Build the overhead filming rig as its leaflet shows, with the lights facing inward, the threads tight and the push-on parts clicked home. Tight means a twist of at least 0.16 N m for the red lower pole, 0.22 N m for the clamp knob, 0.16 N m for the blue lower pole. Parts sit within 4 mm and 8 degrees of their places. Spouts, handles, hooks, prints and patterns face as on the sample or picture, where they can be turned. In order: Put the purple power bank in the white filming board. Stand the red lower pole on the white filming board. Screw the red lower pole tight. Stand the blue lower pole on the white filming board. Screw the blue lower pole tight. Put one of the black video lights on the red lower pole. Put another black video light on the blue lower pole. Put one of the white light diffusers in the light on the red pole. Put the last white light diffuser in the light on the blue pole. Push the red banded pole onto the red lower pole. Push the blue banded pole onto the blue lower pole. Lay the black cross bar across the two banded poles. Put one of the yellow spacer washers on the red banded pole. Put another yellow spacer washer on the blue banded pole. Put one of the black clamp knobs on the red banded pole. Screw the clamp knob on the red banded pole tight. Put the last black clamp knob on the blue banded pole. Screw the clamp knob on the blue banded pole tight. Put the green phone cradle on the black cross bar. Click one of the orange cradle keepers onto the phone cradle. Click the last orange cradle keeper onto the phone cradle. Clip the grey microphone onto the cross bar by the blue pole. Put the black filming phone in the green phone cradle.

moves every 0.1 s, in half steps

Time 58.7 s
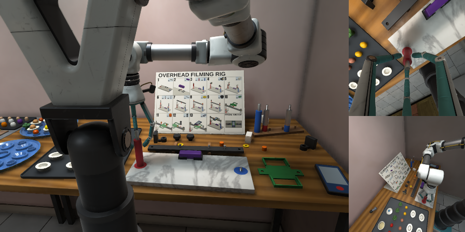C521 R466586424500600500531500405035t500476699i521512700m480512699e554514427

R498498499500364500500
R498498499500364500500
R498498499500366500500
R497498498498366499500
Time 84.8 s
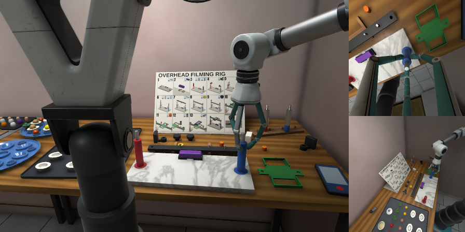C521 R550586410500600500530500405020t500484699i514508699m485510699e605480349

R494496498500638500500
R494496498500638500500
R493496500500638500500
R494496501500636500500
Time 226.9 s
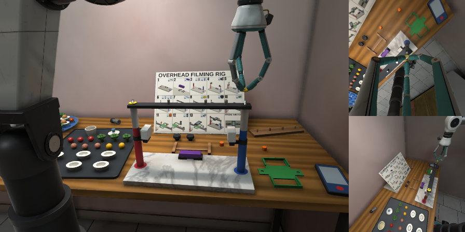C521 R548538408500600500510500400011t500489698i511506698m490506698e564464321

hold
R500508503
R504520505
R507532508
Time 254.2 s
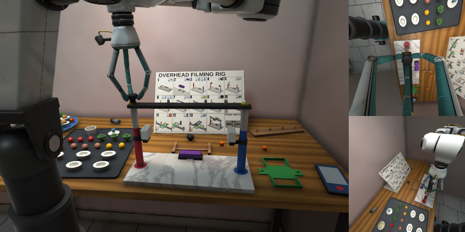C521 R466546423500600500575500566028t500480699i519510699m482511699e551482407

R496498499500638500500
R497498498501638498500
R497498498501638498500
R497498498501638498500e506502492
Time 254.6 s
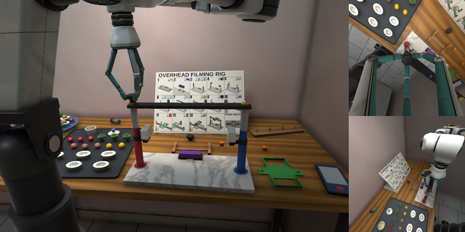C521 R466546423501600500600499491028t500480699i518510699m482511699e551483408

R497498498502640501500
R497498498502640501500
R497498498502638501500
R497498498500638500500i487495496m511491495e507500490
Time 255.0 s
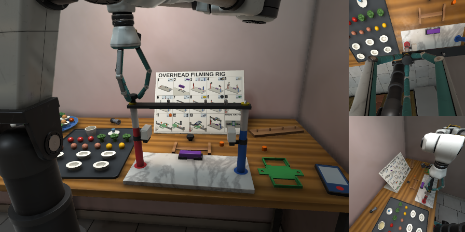C521 R466546423500600500562500421028t500479699i519510699m482511699e551484407

R497498498500638500500
R497498498501638498500
R497498498501638498500
R497498498500638500500
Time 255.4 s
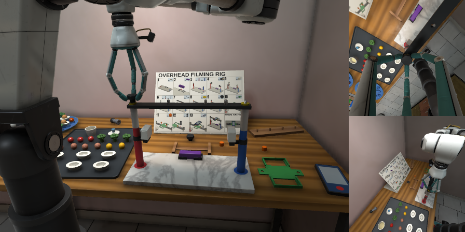C521 R466546424500600500485500401028t500479699i518510699m482510699e551484407

R497498498500638500500e507500490
R497498498500640500500
R497498498500640500500
R497498498500636500500
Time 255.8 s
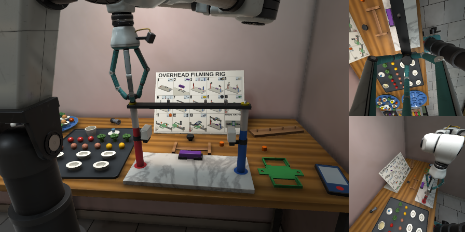C521 R466546424500600500418500443028t500479699i518510699m482510699e551485407

R497498498500620500500
R497498498500598500500
R497498498500562500500e507496490
R497498498500532500500
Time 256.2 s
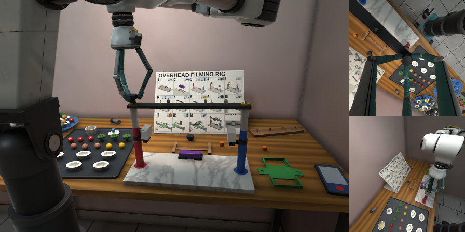C521 R466546424500600500400500492028t500479699i518510699m482510699e551486407

hold
hold
hold
hold
R497496498500494500500t500505498i494497498m506495498
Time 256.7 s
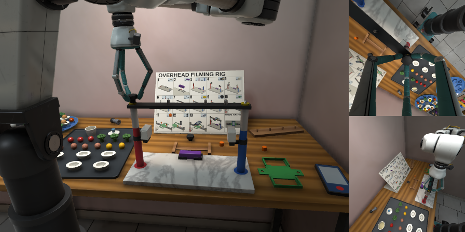C521 R466546423500600500400500495029t500479699i518510699m482510699e551485407

R497498498500484500500t500499500i500500501m500500501
R497498498500458500500i501500500m499501500
R497498498500432500500t500499500i502501500m499501500
R497498498500404500500t500498500m499501499
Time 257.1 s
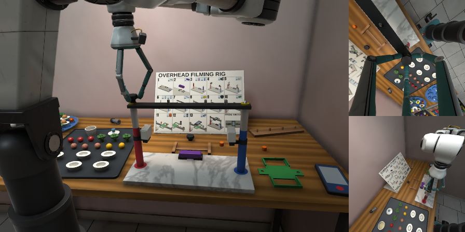C521 R466546423500600500405500468033t500477699i520511699m479511700e551485407

R496498499500384500500t500497500i503501500m498502500
R496498499500374500500t500497500i502501500
R497498498500370500500i502501500e506490492
R498498499500368500500t500499500m499501500
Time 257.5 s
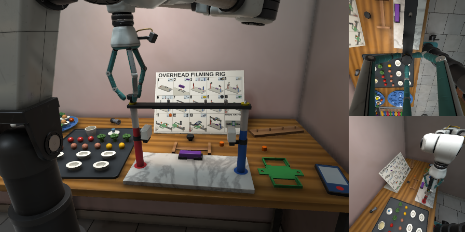C521 R466546423500600500451500413039t500474699i522513699m478513699e551485407

R498498499500368500500i501501500
R498498499500368500500
R497498498500368500500
R497498498500368500500
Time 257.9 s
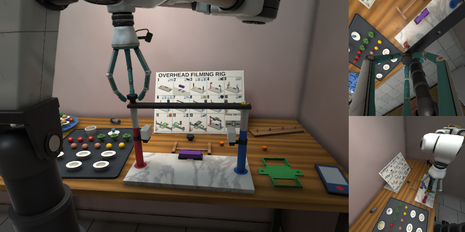C521 R466546424500600500526499403040t500474699i523513699m477513699e551484407

R497498498500368500500e506490492
R497498498500368500500
R497498498500368500500
R497498498500368500500
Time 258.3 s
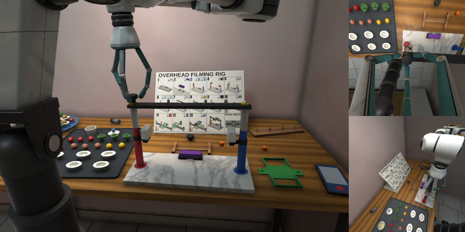C521 R466546423501600500586499449040t500474699i523513699m477513699e551483408

R498498499500368500500
R497498498500366500500
R497498498500366500500e507492490
R497498498500368500500
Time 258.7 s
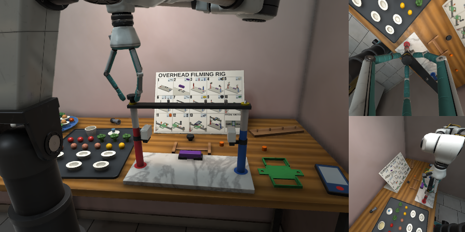C521 R466546423501600500599499516040t500474699i523513699m477513699e551483408

R498498499500368500500
R498498499500368500500
R498498499498368499500
R497498498498368499500
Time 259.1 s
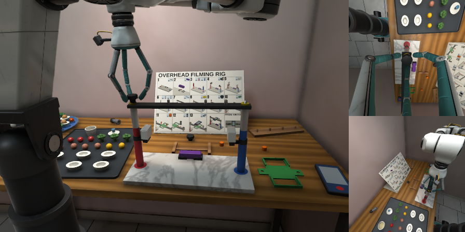C521 R466546424500600500559500580040t500474699i523513699m477513699e551482407

R497498498498368499500e509494492
R497498498500368500500
R497498498500368500500
R497498498500368500500
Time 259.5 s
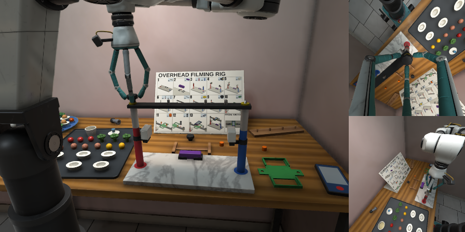C521 R466546423500600500486500599040t500474699i523513699m477513699e551481407

R496498499498370499500
R496498499498384499500
R497498498500406500500e507490490
R497498498500440500500
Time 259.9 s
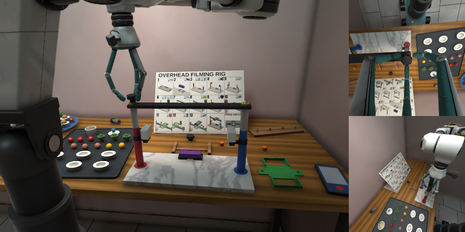C521 R465546424501600500426500567040t500474699i523513699m477513699e551481408

hold
hold
hold
hold
R498498499500502500500t500503500i498499500m502499500
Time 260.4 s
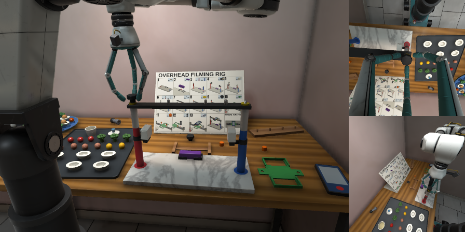C521 R465546424500600500418500557040t500474699i523513699m477513699e551480408

R498498499500504500500t500505500i496498500m504498500
R497498498500508500500i496498500m504498500
R497498498500512500500t500505500i496498500m504498500
R497498498500522500500t500499500i496498500m504497500
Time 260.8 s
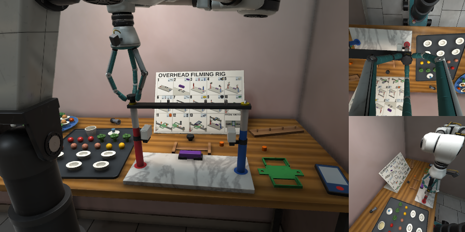C521 R466546424500600500420500560031t500478700i519511699m481511700e551480408

R497498498500536500500t500501500i499499500m501499500
R497498498500562500500t500507498i493496498m507495498
R497498498500586500500t500513496i486494495m513491495
R497498498501610498500t500515495i482492493m517488493
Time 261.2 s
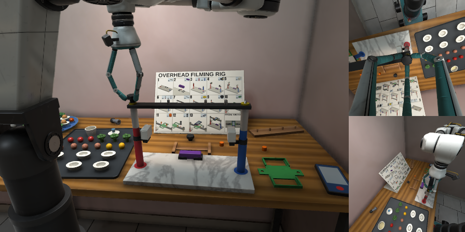C521 R466546424500600500443500582029t500479699i518510699m482512700e551481407

R497498498501624498500i483492494
R497498498501632498500t500513496
R497498498502636501500m516487493e510498487
R498498499502638501500i483492494
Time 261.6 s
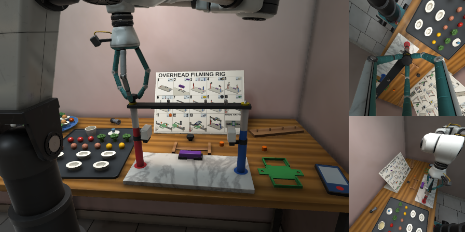C521 R466546424501600500514500599028t500480699i518510699m482511699e551482408

R498498499500638500500
R497498498500638500500
R497498498500638500500
R497498498501638498500
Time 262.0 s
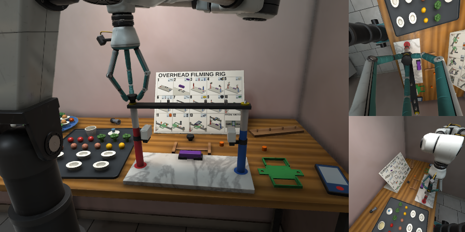C521 R466546424500600500581500558028t500480699i518510699m482511699e551482407

R497498498501638498500e509500492
R497498498501640498500
R497498498502640501500
R497498498502638501500
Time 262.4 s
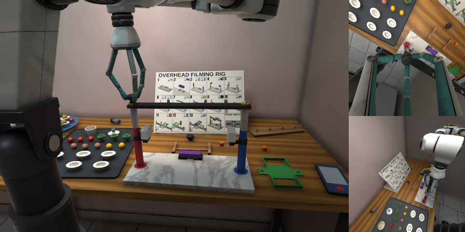C521 R466546424500600500598499480028t500480699i518510699m482511699e551483408

R497498498500638500500i482493494m516486493
R497498498500638500500e507500490
R497498498501638498500
R497496498501638498500
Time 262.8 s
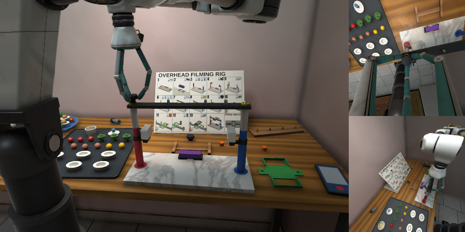C521 R466546424500600500553500415028t500480699i517510699m482511699e551483407

R495498496501638498500
R497498498500638500500
R497498498500638500500e508504489
R497498498500638500500
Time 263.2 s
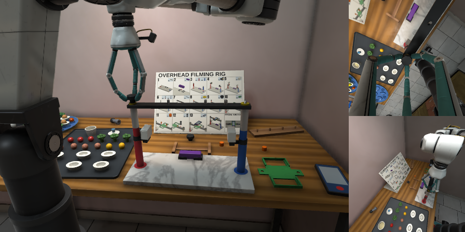C521 R466546423500600500476500403028t500480699i517510699m482511699e551485407

R496498499501638498500
R496498499501638498500
R496498499501636498500e509502492
R497498498502622501500
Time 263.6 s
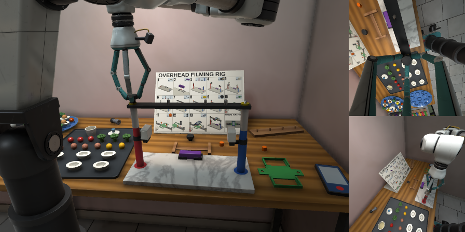C521 R466546424501600500413500451028t500480699i517510699m482511699e551485408

R497498498502600501500
R497498498500564500500
hold
hold
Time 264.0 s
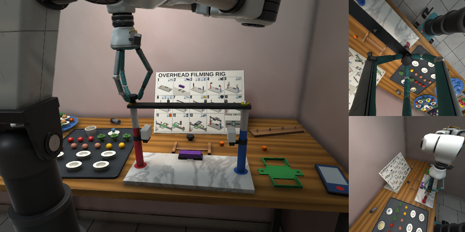C521 R466546423500600500400500492028t500480699i517510699m482511699e551486407

hold
hold
R497496498500494500500t500509498i487494496m512490496
R497496498500484500500t500503499i496498499m504496499
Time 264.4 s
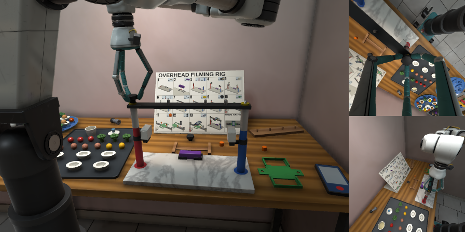C521 R466546423500600500400500494028t500479699i517510699m482511699e551486407

R497498498500458500500t500499500i501500500m500501500
R496498499500432500500t500499500i501501500m499501500
R497498500500404500500t500499500i502501500e510492490
R497498500500384500500t500498500i502501500m499502500
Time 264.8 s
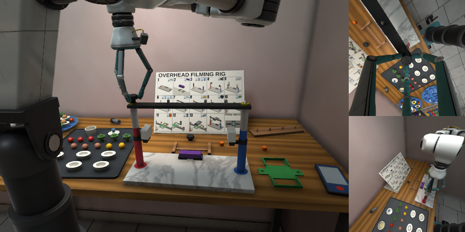C521 R466546424500600500408500461032t500477699i519512699m480511700e551485407

R497498498500374500500t500497500i503501500m498502500
R497498498500370500500t500498500
R497498498500368500500t500499500i502501500m498501500
R497498498500368500500t500499500i502501500e506492492
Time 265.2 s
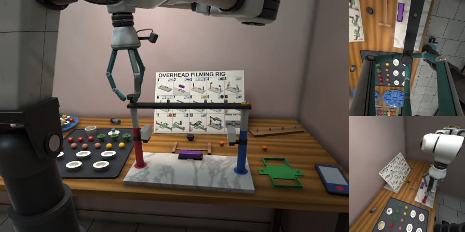C521 R466546424500600500460500408038t500475699i522513699m478513700e551485407

R497498498500368500500
R497498498500368500500i501500500
R497498498500368500500
R498498499500368500500
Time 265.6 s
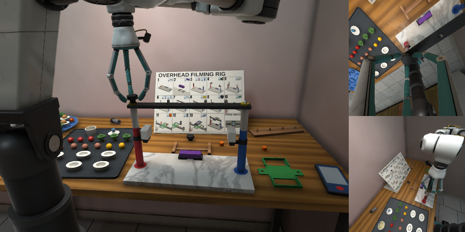C521 R466546424500600500526500404040t500474699i523514699m477514700e551484408

R498498499500368500500e511492488
R497498498500368500500
R497498498500368500500
R497498498500368500500
